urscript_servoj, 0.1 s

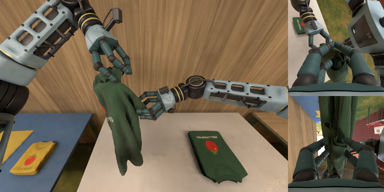R joints 113 50 -112 112 -9 42 10, 409 13 578, -16 93 -35, -99 -17 0, 36, tips 19 -25 131, 19 27 131, -19 27 131, -19 -27 131. L joints 109 29 -68 71 -35 109 -126, 401 63 731, -46 -54 -71, -88 36 30, 0, tips 19 1 131, 19 -8 133, -19 5 127, -19 23 130. Torso joints 939. Base. Head 0 38. Camera 141 0 851, 79 0 -62, 0 -100 0
servoj([1.9773, 0.8809, -1.9507, 1.9495, -0.1489, 0.7362, 0.1717]) # right
rq_move(173) # right
set_thumb([0.019, -0.025, 0.131]) # right
set_index([0.019, 0.027, 0.131]) # right
set_middle([-0.019, 0.027, 0.131]) # right
set_ring([-0.019, -0.027, 0.131]) # right
servoj([1.8945, 0.5084, -1.1949, 1.2381, -0.6153, 1.8990, -2.2011]) # left
rq_move(255) # left
set_thumb([0.019, 0.001, 0.131]) # left
set_index([0.019, -0.008, 0.133]) # left
set_middle([-0.019, 0.005, 0.127]) # left
set_ring([-0.019, 0.023, 0.130]) # left
set_torso([0.939])
set_base([0.000, 0.000, 0.0000])
set_head([-0.0015, 0.6632])

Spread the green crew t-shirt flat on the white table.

rq_move(195) # right
set_thumb([0.019, -0.019, 0.131]) # right
set_index([0.019, 0.022, 0.131]) # right
set_middle([-0.019, 0.022, 0.131]) # right
set_ring([-0.019, -0.022, 0.131]) # right
servoj([1.8953, 0.5073, -1.1949, 1.2366, -0.6150, 1.9008, -2.2015]) # left
rq_move(254) # left
set_thumb([0.019, -0.028, 0.109]) # left
set_index([0.019, 0.036, 0.095]) # left
set_middle([-0.019, 0.034, 0.098]) # left
set_ring([-0.019, -0.018, 0.107]) # left
set_base([0.000, 0.000, 0.0001])
